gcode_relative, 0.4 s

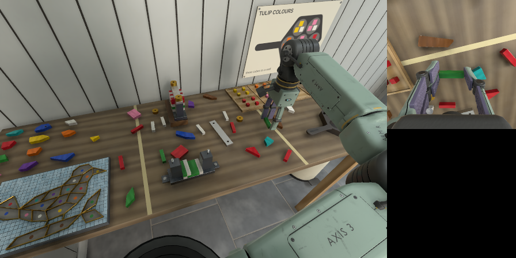R 608 -441 49, 0 0 -100, -97 24 0, 49. Base. Camera 234 -25 486, 67 -21 -71, -30 -95 0

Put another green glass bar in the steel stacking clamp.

G91 G1 X0.0 Y0.0 Z19.8 A0.0 B0.0 C0.0 S43.2
